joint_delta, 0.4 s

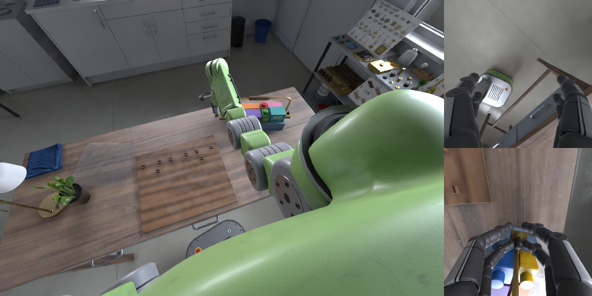R joints 13 36 18 46 136 124 137, 629 -323 97, 0 -1 -100, 97 -23 0, 12, tips 18 -14 147, 18 14 146, -18 15 147, -18 -14 146. L joints 93 -18 68 61 123 145 -123, 64 597 124, 0 0 -100, 89 45 0, 126, tips 18 74 147, 18 -74 147, -18 -74 147, -18 74 147. Torso joints 812. Base. Head -30 60. Camera 91 -32 782, 43 -25 -87, -50 -87 0

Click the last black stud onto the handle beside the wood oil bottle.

R500503488498511482510501t500500500i500500500m500494498r500504499 B500500500
